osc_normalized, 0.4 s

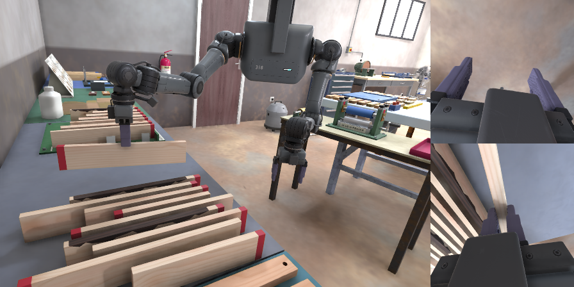R 631 -517 187, 0 0 -100, -93 -36 0, 17. L 460 53 26, 0 0 -100, 0 -100 0, 94. Base. Camera 1372 -202 489, -93 -4 -35, -7 99 7

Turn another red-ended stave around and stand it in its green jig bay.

[-0.195, -0.359, 0.011, 0.001, 0.003, -0.439, 1.00, 0.000, 0.000, 0.000, 0.000, 0.000, 0.000, -1.00, 0.000, 0.000, 0.000]
